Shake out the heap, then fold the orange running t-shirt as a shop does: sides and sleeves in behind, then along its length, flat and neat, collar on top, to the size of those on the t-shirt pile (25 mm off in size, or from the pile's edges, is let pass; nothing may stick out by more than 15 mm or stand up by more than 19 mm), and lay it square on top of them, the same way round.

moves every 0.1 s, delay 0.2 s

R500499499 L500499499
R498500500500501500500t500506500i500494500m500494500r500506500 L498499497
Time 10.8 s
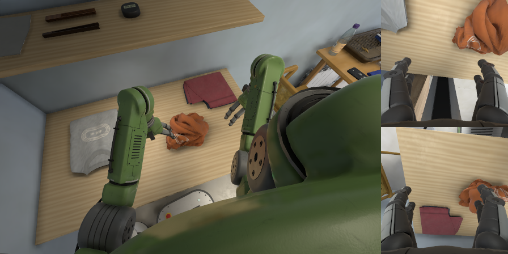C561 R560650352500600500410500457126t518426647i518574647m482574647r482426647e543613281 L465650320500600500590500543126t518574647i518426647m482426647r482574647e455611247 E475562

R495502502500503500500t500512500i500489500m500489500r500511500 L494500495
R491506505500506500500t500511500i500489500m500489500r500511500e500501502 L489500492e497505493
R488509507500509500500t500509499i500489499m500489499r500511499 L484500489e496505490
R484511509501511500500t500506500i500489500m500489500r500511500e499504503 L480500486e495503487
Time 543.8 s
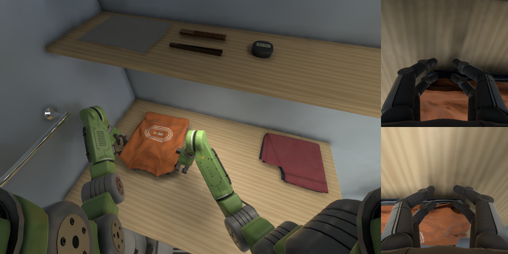C554 R491688333474596507475500403036t518474647i518526646m482526647r482474647e544644263 L409687354506600499525500597028t519522646i518478647m482479647r482522647e436628285 E500554

R496499501500500501500 L504499498499500498500
R497498501 L504498498499500498500
R497498501 L504499498500500497500
R496499501 L504499498500500497500
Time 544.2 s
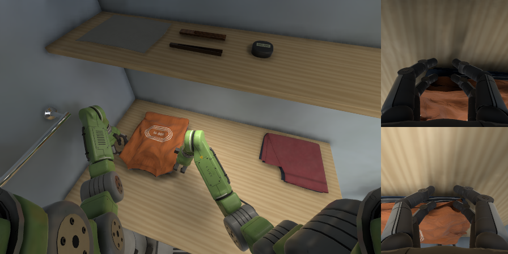C554 R489687334473596507475500403036t518474647i518526646m482526647r482474647e543644264 L410687354510599497525500597028t519522646i518478647m482479647r482522647e436627285 E500554

R496499500500500501500 L504499498499500497500
R497499500 L504498499499500497500
R497498500 L503498499
R497499500 L503499498500500498500
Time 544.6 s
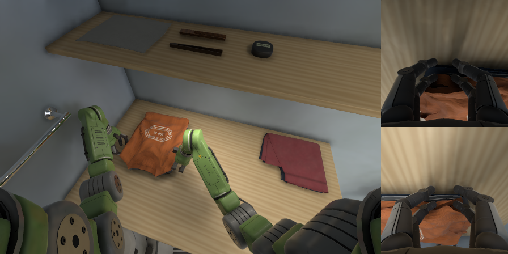C554 R487687335472596507475500403036t518474647i518526646m482526647r482474647e542644265 L412686353514599496525500597028t519522646i518478647m482479647r482522647e435627286 E500554

R498499500501500501500 L503499498
R499499500 L502499499500500499500
hold
hold
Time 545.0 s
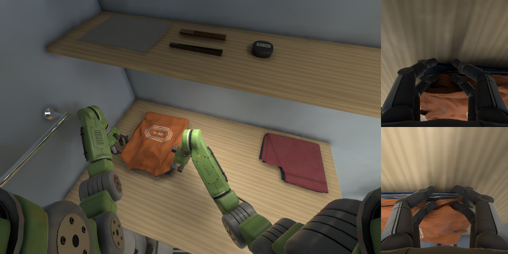C554 R486687335472596508475500403036t518474647i518526646m482526647r482474647e542644265 L413686353517599496525500597028t519522646i518478647m482479647r482522647e435627286 E500554

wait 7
R502499499 L499499499500500501500
R504499498 L497499500500500502500
R506499497 L495498501501500504500
R508498496 L493498501502500505500
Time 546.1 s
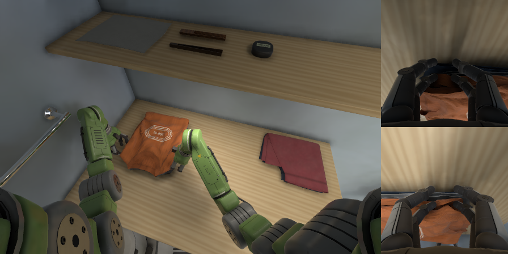C554 R486687335472596508475500403036t518474647i518526646m482526647r482474647e542644265 L412686353515599496525500597028t519522646i518478647m482479647r482522647e435627286 E500554

R509497496 L493498501502500506500
R509496497 L492497502502500507500
R508495497 L494496502502500507500
R507495497500500499500 L496495501502500507500
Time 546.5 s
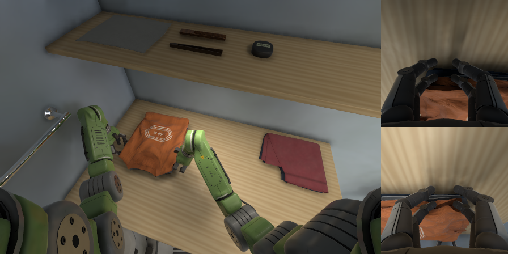C554 R490686334471595508475500403036t518474647i518526646m482526647r482474647e544644263 L408686354507600498525500597028t519522646i518478647m482479647r482522647e436627285 E500554

R507493498499500498500 L498493501501500505500
R506490499499500498500 L499490501501500504500
R505488499499500497500 L499486502501500504500
R504488499 L500486501501500504500
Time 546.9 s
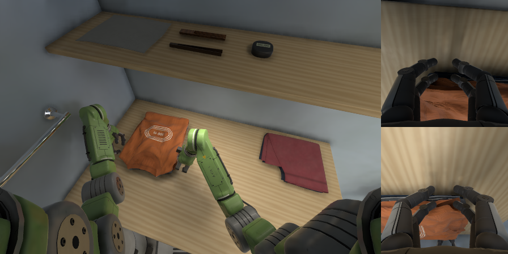C554 R492683333473596507475500403036t518474647i518526646m482526647r482474647e544644263 L406683355499600500525500597028t519522646i518478647m482479647r482522647e437628285 E500554

R502492499500500498500 L501491500
R501497499 L501497499
hold
hold
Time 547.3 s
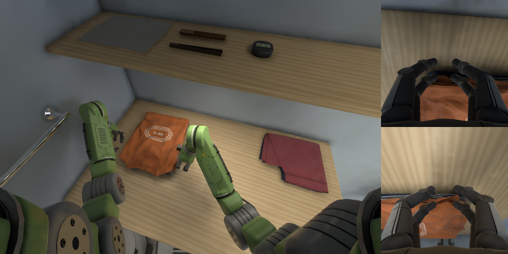C554 R493680333476597506474500403036t518474647i518526646m482526647r482474647e543643264 L406680356496600501525500597028t519522646i518478647m482479647r482522647e438627284 E500554

hold
hold
R502494499500500499500t500495500i500506500m500506500r500495500 L501493500500500501500t500506500i500494500m500494500r500506500
R502489499499500498500t500489500i500511500m500511500r500489500 L501487501501500503500t500511500i500489500m500488500r500511500
R501488500500500497500t500484500i500516500m500516500r500484500 L502485501t500516500i500484500m500483500r500516500
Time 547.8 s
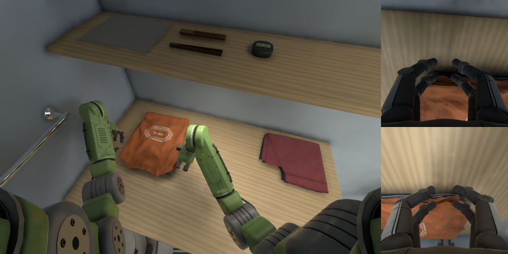C554 R493679333477597506475500403037t518473647i518527646m482527647r482473647e543643265 L406679356496600501525500597030t519523646i518477647m482478647r482523647e438627284 E500554

R500488500500500497500t500483500i500518500m500518500r500482500 L502487501501500500500t500517500i500482500m500482500r500518500
R499489501500500496500t500482500i500519500m500519500r500481500 L503487501t500518500i500481500m500481500r500519500
R498489502501500496500t500482500i500519500m500519500r500481500 L504488500501500499500t500518500i500481499m500481499r500519499
R497489502501500496500t500482500i500519500m500519500r500481500 L506489500t500518500i500481499m500481499r500519499
